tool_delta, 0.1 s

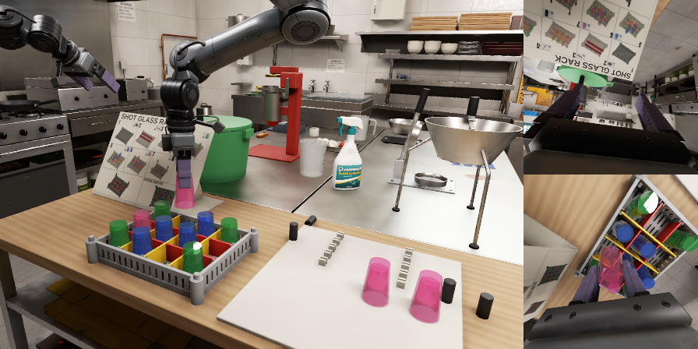R -184 289 833, 0 100 0, 30 0 -95, 42. L -476 90 1096, 29 64 71, -92 0 38, 94. Base. Camera 1307, 1 31 95, 100 -3 0

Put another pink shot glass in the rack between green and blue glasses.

R493493500500500500486 L500499500500500500500 B500500500
